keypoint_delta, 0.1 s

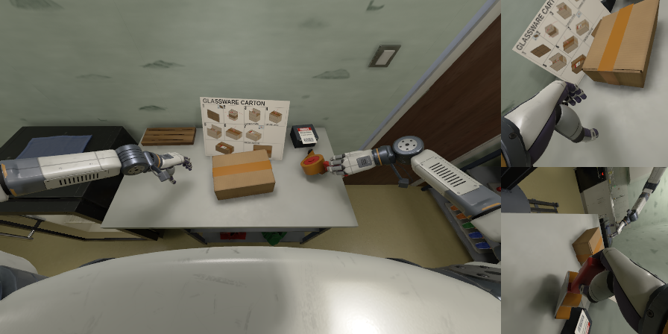R 350 575 362, -23 85 47, -93 -5 -37, 17, tips 9 33 123, 22 64 125, 4 67 125, -12 58 121, -27 63 109. L -289 605 353, -4 100 -5, -54 -7 -84, 68, tips 15 -5 124, 21 -88 125, 4 -88 125, -12 -88 122, -27 -89 109. Base. Head 0 57. Camera 746, 0 84 54, 100 0 0

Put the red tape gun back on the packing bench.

R503532477495501492523504504t509516495i500496499m500492497r500501500 L501500501497500496501501503i500500500m500500500r500500500l500498500 B500500500
